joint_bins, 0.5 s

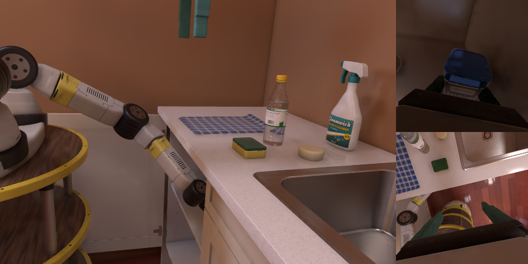R joints 2 6 -1 88 -9 85 -2, 515 -241 1220, 0 0 -100, 0 -100 0, 110. L joints 18 112 51 55 -9 -30 -67, 857 -34 570, 84 -21 -50, -24 -97 0, 73. Camera 343 -854 1191, 30 91 -28, 95 -29 6

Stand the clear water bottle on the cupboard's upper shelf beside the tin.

128 128 128 128 128 128 128 255 128 128 128 128 128 128 128 198
